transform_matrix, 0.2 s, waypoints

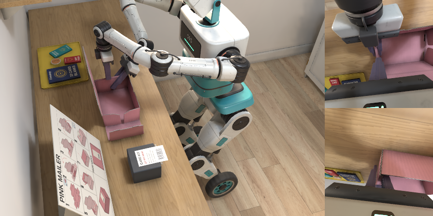R 485 -109 30, 64 -5 -76, 8 100 0, 15. L 503 -104 91, 1 -1 -100, 8 100 -1, 0. Base. Camera 748 1175 1199, -26 -65 -72, -93 37 1
right matrix: -0.762 0.085 0.642 0.485 0.066 0.996 -0.054 -0.109 -0.645 0.001 -0.764 0.030; gripper: 0.015
left matrix: -0.997 0.080 0.007 0.503 0.080 0.997 -0.007 -0.104 -0.007 -0.007 -1.000 0.091; gripper: 0.000
base: 0.000 0.000 0.000

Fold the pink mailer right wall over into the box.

right matrix: -0.764 0.085 0.640 0.486 0.068 0.996 -0.051 -0.109 -0.642 0.004 -0.767 0.029; gripper: 0.030
left matrix: -0.996 0.084 -0.001 0.501 0.084 0.996 0.001 -0.105 0.001 0.001 -1.000 0.102
base: 0.000 0.000 0.001
